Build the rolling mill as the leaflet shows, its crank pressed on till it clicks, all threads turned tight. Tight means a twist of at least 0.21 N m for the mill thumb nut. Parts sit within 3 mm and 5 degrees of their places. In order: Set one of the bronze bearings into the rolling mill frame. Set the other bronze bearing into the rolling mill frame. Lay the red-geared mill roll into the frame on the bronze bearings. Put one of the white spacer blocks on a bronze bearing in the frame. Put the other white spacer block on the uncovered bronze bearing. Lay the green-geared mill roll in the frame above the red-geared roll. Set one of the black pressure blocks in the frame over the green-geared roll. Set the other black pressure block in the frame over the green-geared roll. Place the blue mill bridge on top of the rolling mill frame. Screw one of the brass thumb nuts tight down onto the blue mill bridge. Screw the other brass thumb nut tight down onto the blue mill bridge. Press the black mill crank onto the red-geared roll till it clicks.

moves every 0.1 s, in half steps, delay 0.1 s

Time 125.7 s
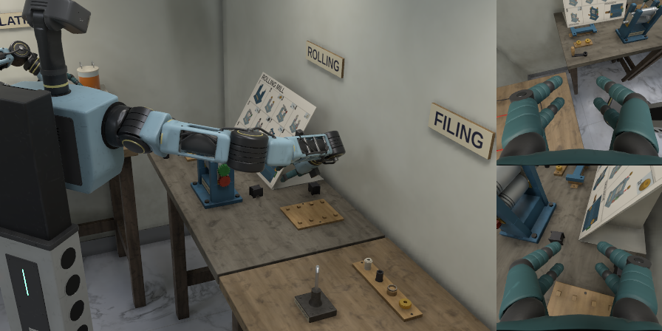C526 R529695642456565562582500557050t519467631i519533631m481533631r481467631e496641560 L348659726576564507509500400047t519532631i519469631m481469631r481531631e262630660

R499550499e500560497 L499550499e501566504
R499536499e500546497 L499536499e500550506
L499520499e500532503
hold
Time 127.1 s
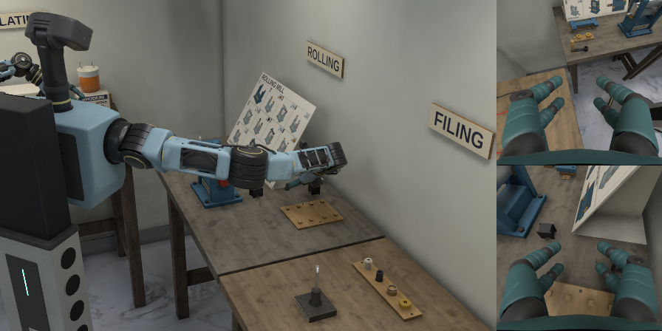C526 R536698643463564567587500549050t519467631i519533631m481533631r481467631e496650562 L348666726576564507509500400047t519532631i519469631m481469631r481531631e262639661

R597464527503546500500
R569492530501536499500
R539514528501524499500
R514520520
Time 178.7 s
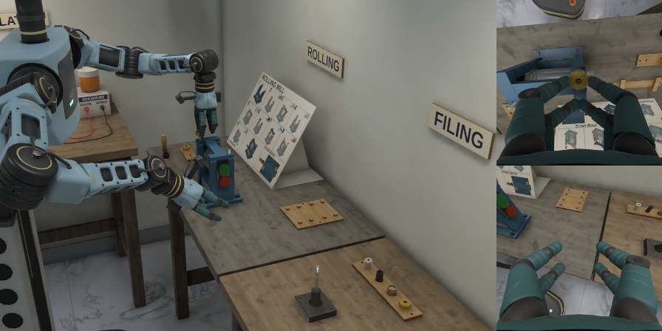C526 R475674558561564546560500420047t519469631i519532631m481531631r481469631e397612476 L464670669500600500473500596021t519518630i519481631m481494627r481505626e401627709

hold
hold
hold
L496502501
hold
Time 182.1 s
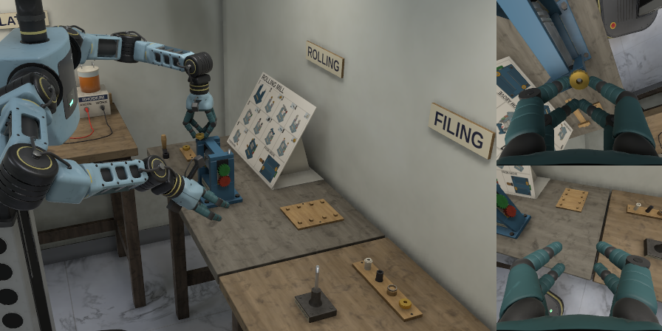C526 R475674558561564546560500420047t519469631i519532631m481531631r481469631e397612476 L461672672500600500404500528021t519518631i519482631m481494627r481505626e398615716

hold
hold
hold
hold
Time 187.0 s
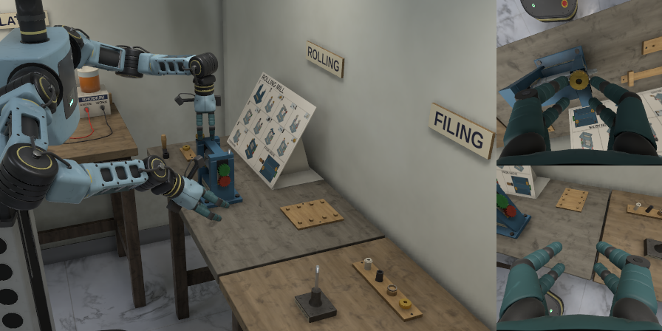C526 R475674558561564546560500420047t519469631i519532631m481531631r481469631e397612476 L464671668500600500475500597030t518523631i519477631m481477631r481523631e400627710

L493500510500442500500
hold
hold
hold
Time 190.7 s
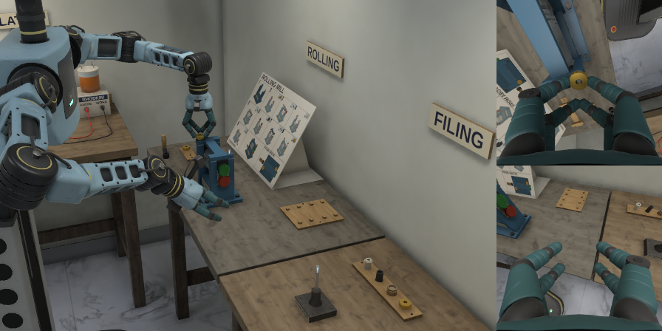C526 R475674558561564546560500420047t519469631i519532631m481531631r481469631e397612476 L460672672500600500402500521021t519517630i519481631m481496627r481506627e398615716

hold
hold
hold
hold
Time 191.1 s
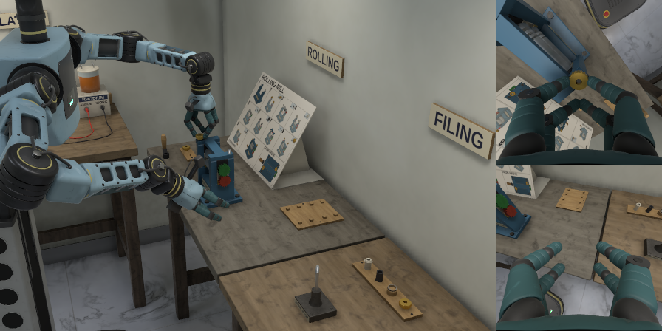C526 R475674558561564546560500420047t519469631i519532631m481531631r481469631e397612476 L461672671500600500409499541021t519518630i519481631m481496627r481506627e399615716

L499498501t500484494i501525489m500514492r500485492
L497498503499490499500t500494498i500509497m500505497r500495497
L490498504499450499500t500501500i500499500m500499500r500501500
L483498506499404499500t500503500i500497500m500497500r500503500e489494508
L476498504500366500500t500504500i500496500m500496500r500504500
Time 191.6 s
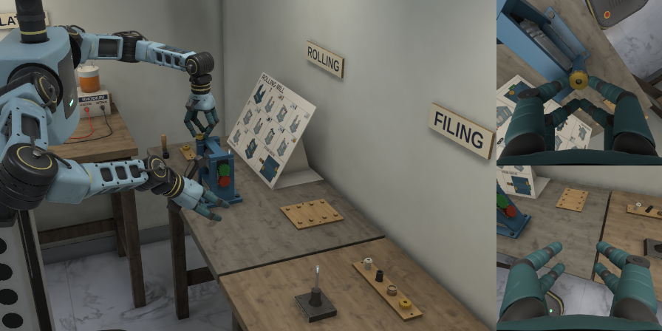C526 R475674558561564546560500420047t519469631i519532631m481531631r481469631e397612476 L461672672500600500404500529024t519519631i519479631m481494627r481508627e398615716

L472498500500348500500
L473498493500340500500i500499500
L475500486500336500500t500499500i500501500m500491502r500507502
L479500482500336500500t500500501i500501500m500489503r500509503
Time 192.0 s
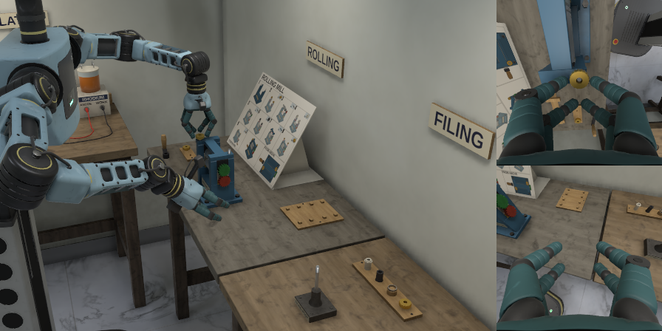C526 R475674558561564546560500420047t519469631i519532631m481531631r481469631e397612476 L457672672500600500412500452030t519523631i519476631m481491627r481511627e395615717

L482500479500336500500m500489503r500510503
L487498476499336499500t500501500m500492502
L493498473499336499500
L499498473500336500500
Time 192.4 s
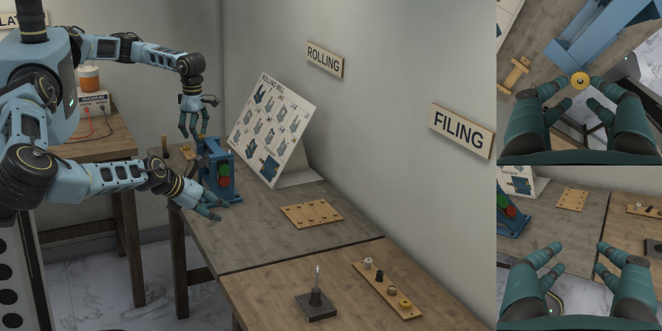C526 R475674558561564546560500420047t519469631i519532631m481531631r481469631e397612476 L455672668500600500481500402030t519523631i519477631m481480630r481520630e396617717

L504500473500336500500
L510500476500336500500r500501500
L514500477500336500500
L520498483500336500500m500499500r500501500
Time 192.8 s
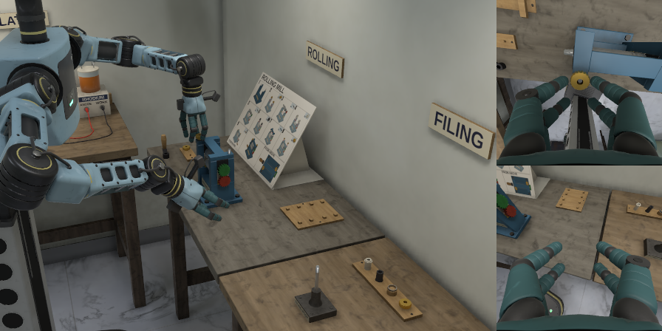C526 R475674558561564546560500420047t519469631i519532631m481531631r481469631e397612476 L456672664500600500563500422030t519523631i519477631m481478630r481522631e398620714

L523500489499336499500
L525500494499336499500
L525500500500336500500r500501500
L524498507500336500500
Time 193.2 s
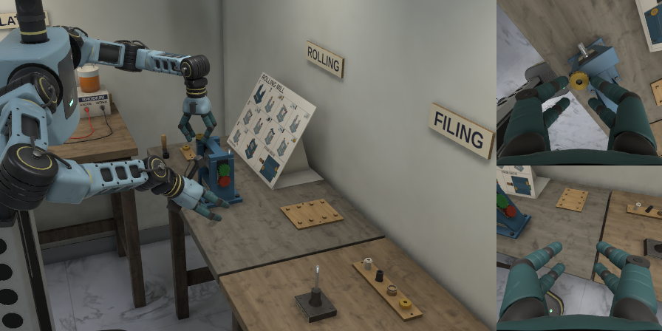C526 R475674558561564546560500420047t519469631i519532631m481531631r481469631e397612476 L460672662500600500600500499030t519523631i519477631m481478630r481522631e401623711

L523498511500336500500e507510490
L520498517500336500500e504508493
L515500521500336500500
L508500525500336500500
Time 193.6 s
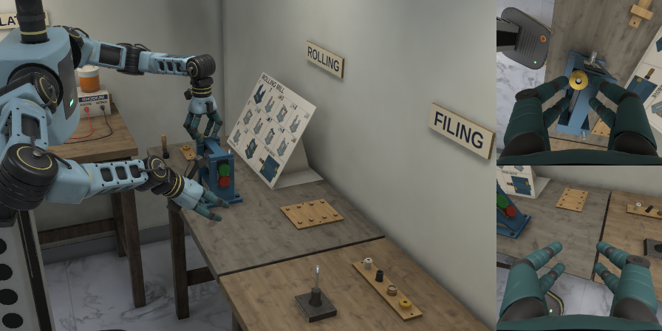C526 R475674558561564546560500420047t519469631i519532631m481531631r481469631e397612476 L463672664500600500565500576030t519523631i519477631m481478630r481523631e402624710

L504500527500336500500
L496498527500336500500
L491500525500344500500
L491498520500384500500
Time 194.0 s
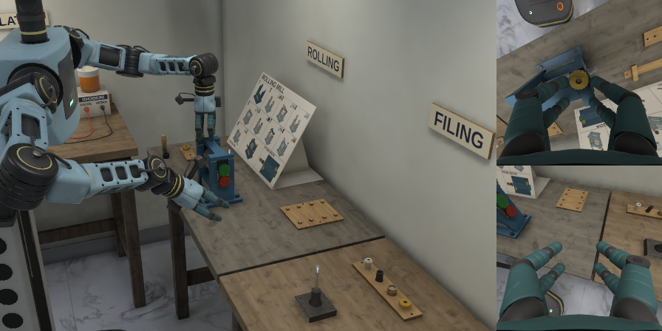C526 R475674558561564546560500420047t519469631i519532631m481531631r481469631e397612476 L464672668500600500482500598030t519523631i519477631m481478630r481523631e400627710

hold
hold
hold
hold
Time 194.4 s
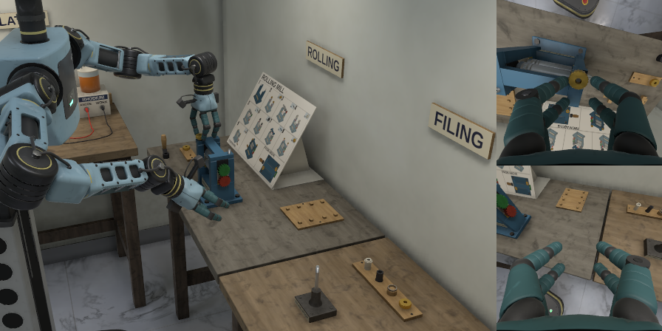C526 R475674558561564546560500420047t519469631i519532631m481531631r481469631e397612476 L464672670500600500446500584030t519523631i519477631m481478630r481523631e399627710

hold
L496500499501500499500t500495500i500505500m500504500r500495500
L496502499t500491500m500509500r500491500
Lt500496500
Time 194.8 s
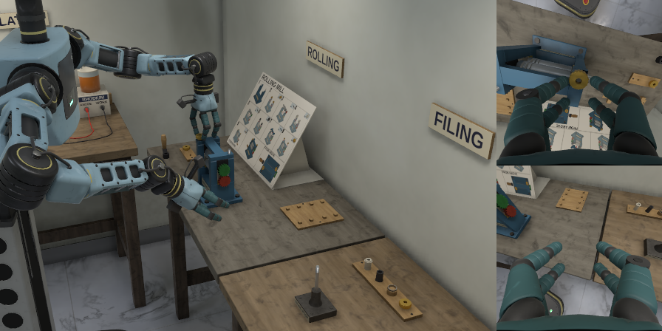C526 R475674558561564546560500420047t519469631i519532631m481531631r481469631e397612476 L463672670500600500446500584025t519520631i519479631m481480630r481520631e399627710

L499500499500508500500t500501500i500499500m500504501r500496501
L501500493500548500500t500498499i500502499m500499500r500501500
L504500484500596500500t500490497i500514495m500509496r500490496
L504500479500634500500t500482493i500526489m500521489r500478489
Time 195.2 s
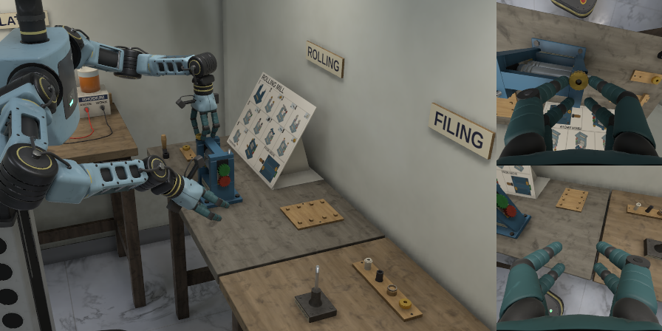C526 R475674558561564546560500420047t519469631i519532631m481531631r481469631e397612476 L464672669500600500462500593024t519519631i519479631m481485630r481515630e400627710

L502500473500654500500t500477490i500533484m500528484r500471484
L496500473500660500500m500521488r500479488
L489498474500662500500m500518490
L482498476500662500500
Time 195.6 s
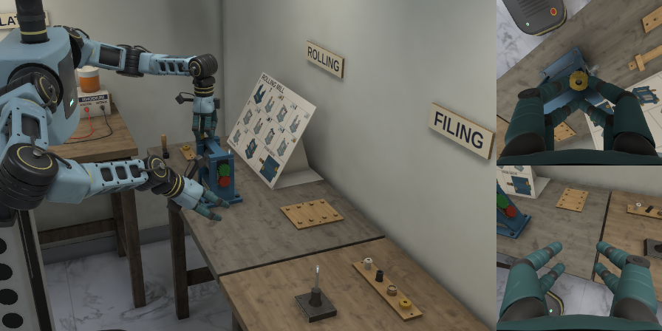C526 R475674558561564546560500420047t519469631i519532631m481531631r481469631e397612476 L464672665500600500543500590021t519518630i519481631m481495626r481505627e402625710

L477498480500664500500
L473500484500664500500
L470498490500664500500
L467498496500664500500
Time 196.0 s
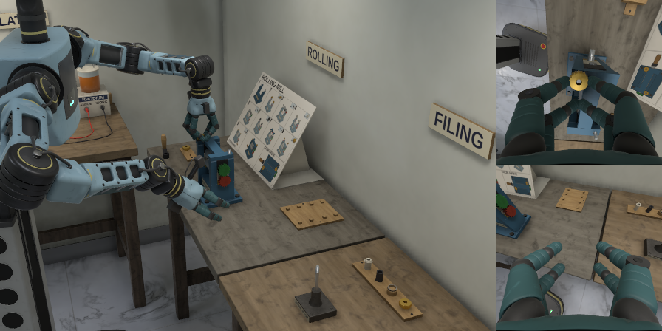C526 R475674558561564546560500420047t519469631i519532631m481531631r481469631e397612476 L461672662500600500597500524021t519518631i519481631m481495627r481505627e401623711

L467498501500664500500
L469500508501662501500
L472498514501662501500
L474498520501662501500
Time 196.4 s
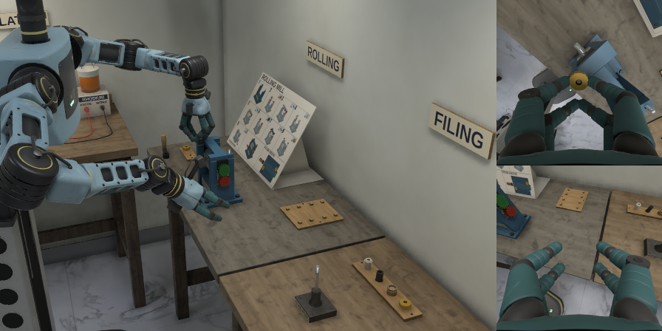C526 R475674558561564546560500420047t519469631i519532631m481531631r481469631e397612476 L457672663500600501581500441021t519518631i519481631m481495627r481505627e399620714

L479498524500664500500
L484500527500664500500
L490500530500664500500
L498498530501662501500
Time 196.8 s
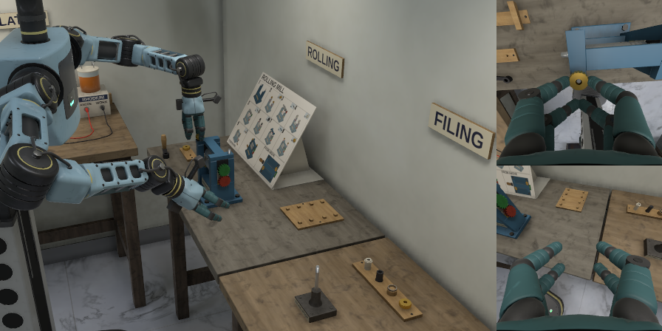C526 R475674558561564546560500420047t519469631i519532631m481531631r481469631e397612476 L455672666501600500506500400021t519518630i519481631m481495627r481505627e396618716

L504498530501662501500
L510498527501662501500
L515498524500664500500
L520498520500664500500
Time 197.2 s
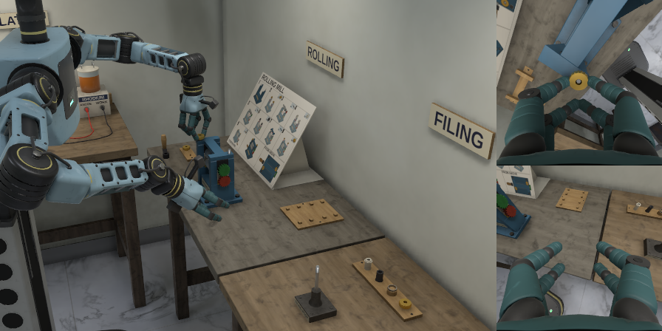C526 R475674558561564546560500420047t519469631i519532631m481531631r481469631e397612476 L456672670500600500428500431021t519518630i519481631m481495627r481505627e395616717

L523500514500664500500
L524498507500664500500
L523498500500656500500e521490490
L517498497500616500500e520488492
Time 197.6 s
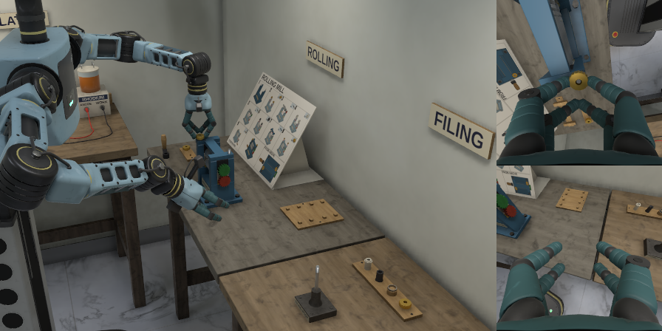C526 R475674558561564546560500420047t519469631i519532631m481531631r481469631e397612476 L460672672500600500401500511021t519518630i519481631m481495627r481505627e397615716

Le510494496
hold
hold
hold
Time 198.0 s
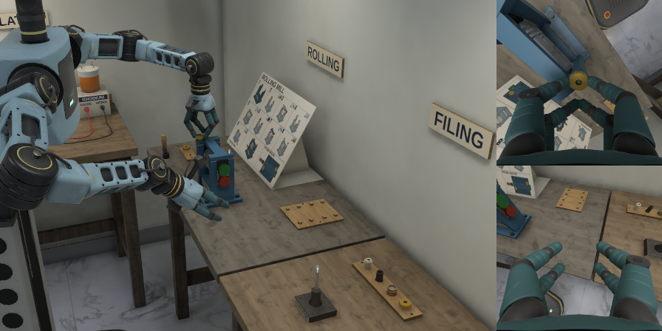C526 R475674558561564546560500420047t519469631i519532631m481531631r481469631e397612476 L461672671500600500408500539021t519518630i519481631m481495627r481505627e399614716

hold
L499498501t500484494i501525490m500514493r500487493
L497496503500492500500t500494498i500509497m500505498r500495498
L491496506500452500500t500501500i500499500m500499500r500501500
L483498506500404500500t500503500i500497500m500497500r500503500
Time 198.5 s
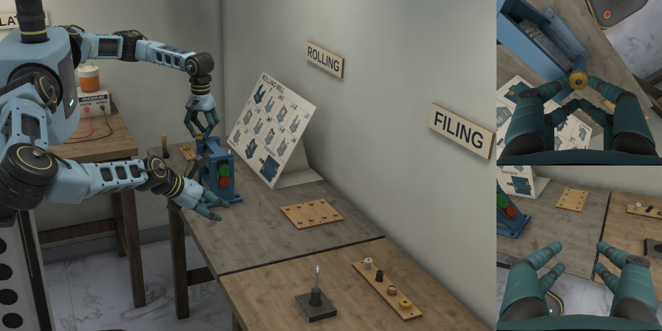C526 R475674558561564546560500420047t519469631i519532631m481531631r481469631e397612476 L461672672500600500406500534023t519519631i519479631m481494627r481506627e398614716

L476498504500366500500t500504500i500496500m500496500r500504500
L472500500500348500500
L473500493500340500500t500502500i500498500
L475500486500338500500t499500500i500501500m500492502r500508502
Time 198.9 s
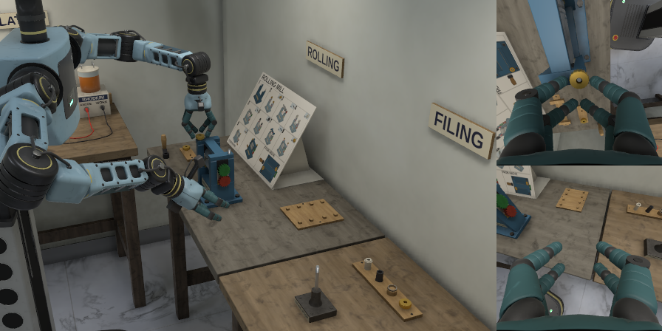C526 R475674558561564546560500420047t519469631i519532631m481531631r481469631e397612476 L457672672500600500408500461030t519523631i519476631m481490627r481510627e396615717

L479498482500336500500m500490503r500510503
L482498479500336500500t499500500i500501500m500490503r500510503
L487500476500336500500t500501500m500492502r500508502
L493500473500336500500e511508492
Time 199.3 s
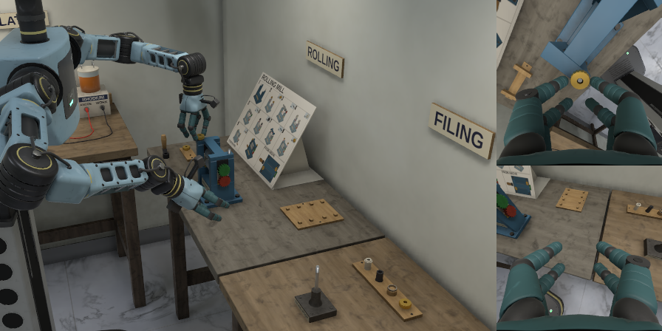C526 R475674558561564546560500420047t519469631i519532631m481531631r481469631e397612476 L455672669500600500471500404030t518523631i519477631m481480630r481519630e395617717

L499500473500336500500
L504498473500336500500
L510498476500336500500
L514498477500336500500r500501500
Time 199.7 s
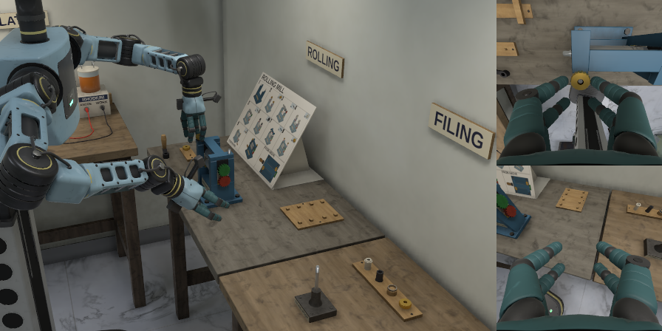C526 R475674558561564546560500420047t519469631i519532631m481531631r481469631e397612476 L455672665500600500555500416030t518523631i519477631m481478630r481522631e398618715

L520500483501336499500
L523500489501338499500
L525500494501338499500
L525500500500338500500
